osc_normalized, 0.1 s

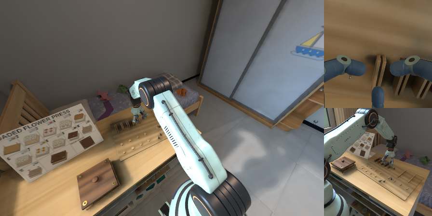R 609 -46 60, -1 0 -100, 47 88 0, 37, tips 0 -26 133, 23 13 132, -23 13 132. Base. Camera 36 161 751, 57 -43 -70, -60 -80 0

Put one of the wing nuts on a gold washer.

[0.043, -0.085, -0.033, -0.004, -0.002, 0.161, 0.48, 0.000, 0.000, 0.000, 0.000, 0.000, 0.000, 0.000, 0.000, 0.000, 0.000, 0.000, 0.000]
